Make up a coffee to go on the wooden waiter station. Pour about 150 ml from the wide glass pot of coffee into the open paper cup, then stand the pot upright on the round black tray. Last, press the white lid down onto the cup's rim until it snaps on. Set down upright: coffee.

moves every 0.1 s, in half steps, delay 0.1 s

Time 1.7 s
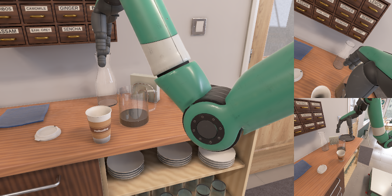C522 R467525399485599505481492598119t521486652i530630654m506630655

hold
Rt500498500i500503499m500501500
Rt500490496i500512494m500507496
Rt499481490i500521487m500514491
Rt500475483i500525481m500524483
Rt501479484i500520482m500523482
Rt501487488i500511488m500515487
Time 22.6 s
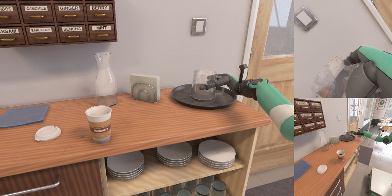C522 R572578489415526545547501588119t521483650i530632652m506633653

R513478491501500496500
R524454486498500493500
R534430482496500493500
R541414477494498490500
R538412472493498488500
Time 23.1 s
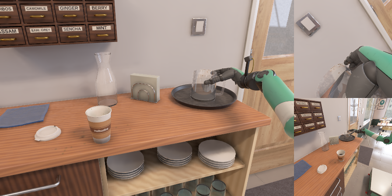C522 R578567485416531545547500588119t521483650i530632652m506633653

R516422469493496486500
R486440467493492486500
R449464466493486486500
R418486465493482486500
R404500465493482486500
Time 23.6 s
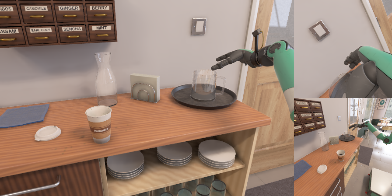C522 R575551476419545536541500591119t521483650i530632652m506633653

R400504464495482486500
R400504464495482486500
R400502464496482484500
R400502464496482484500
R398502464496482484500
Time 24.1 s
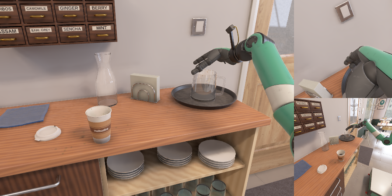C522 R547553465421558521526500597119t521483650i530632652m506633653

R398502464496482484500
R400500464498482485500
R400498464499482487500
R398498464497482487500
R398500464498482485500
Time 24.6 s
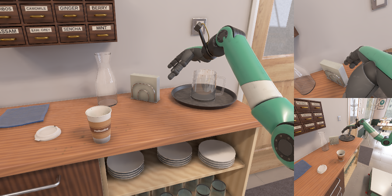C522 R519554455428569507509500600119t521483650i530632652m506633653

R400498464500484485500
R398498462500484485500
R398496462501484486500
R398498464502482484500
R398498464502482484500
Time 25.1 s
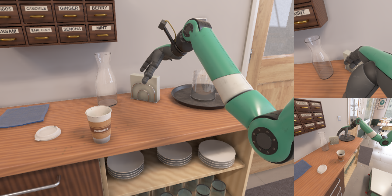C522 R491554444439579496493500600119t521483650i530632652m506633653

R398498462501484486500
R398496462501484486500
R398496462503484486500
R398498462503484486500
R398500462503484486500
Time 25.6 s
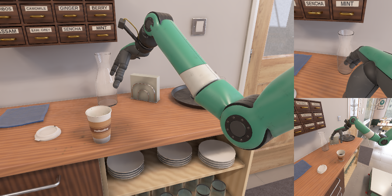C522 R463554433452587489477500597119t521483650i530632652m506633653

R398504462503484486500
R400514462505486489500
R402524463504488491500
R406538464504490493500
R411548467503492495500
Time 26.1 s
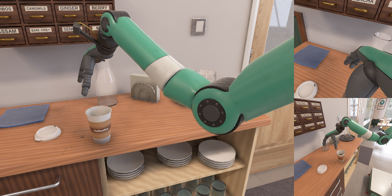C522 R436558423465593486464501593119t521483650i530632652m506633653

R419560469503496497500
R423566470502498499500
R434568475502498500500
R445564480
R462550486
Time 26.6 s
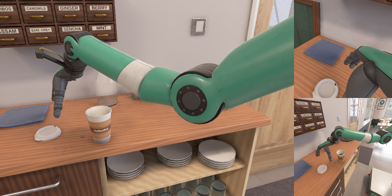C522 R415575415469594486460501592119t521483650i530632652m506633653

R477532492
R492512498
R498504500
hold
hold
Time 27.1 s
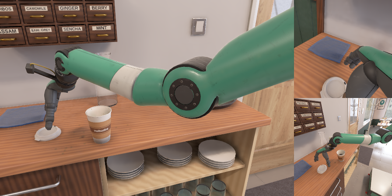C522 R410581413468594486461500592119t521483650i530632652m506633653

hold
Ri499500500m500492501
Rt500501501i496499501m500461495
Rt500502501i493498501m501433472
Rt500503502i493497501m502437450
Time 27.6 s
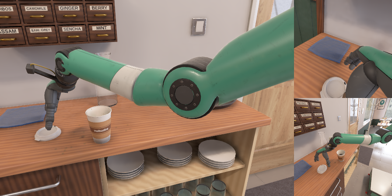C522 R410581413468594486461500592109t521484651i526633652m505592646

Rm503462449
hold
hold
Rm501499495
R500500500t500506502i500497501
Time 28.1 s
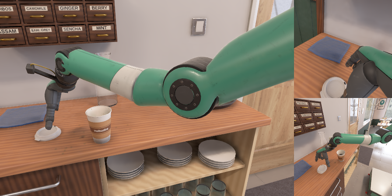C522 R410581413468594486461500592086t521486652i521630653m508555595

R496506501t500512502i500492502m500500498
R492516500t500515501i500489502
R486532499t500510500
R482544498t500501499i500495500
R484542498t500501500i500496500
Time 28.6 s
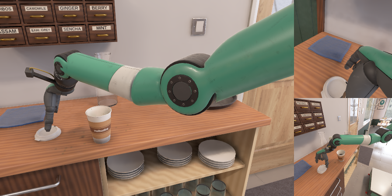C522 R408587413469594486460500592065t521502654i522618655m508555593

R492532498t500501500i499500500
R496522501t500507501i500497501m500500499
R498516500t500501500i500498500m500500501
R500508500t500502500m500499500
Rt500506500i500493500m500500497
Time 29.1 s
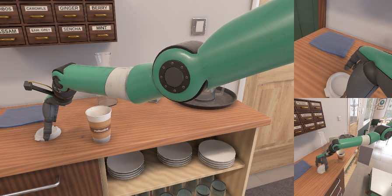C522 R406594412468594486461500592060t521504654i521614655m508554593

Rt501513500i501488501m500499496
Rt500496500i500501500m500500501
Rt500498499i500502499
Rt500499499i500503499
Rt500507500i500495500m500500498
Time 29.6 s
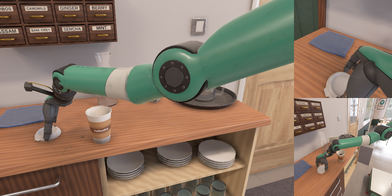C522 R406594413468594486461500592055t522507653i522610655m508554593

Rt500501500i500499500m500501500
Rt500505500i500496500m500500501
Ri500497500
Ri500496500
Rt499500500i499500500
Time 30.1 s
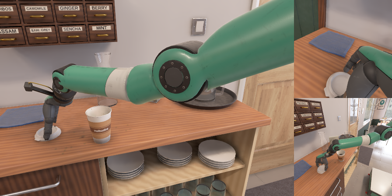C522 R406594413468594486461500592047t522513653i522606655m508554593

Rt500503500i500496500m500500498
Rt500507500i500493500m500499496
Rt501508500i501492500
Rt500509500i501492500m500500496
Rm501500496
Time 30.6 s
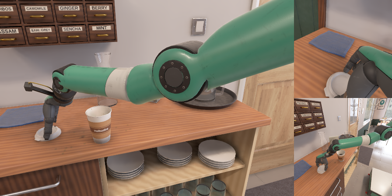C522 R406594413468594486461500592045t522514653i521605655m508553590

Rm501500496
Rm500500496
Rm500500496
R500496500
R500494500m500500496
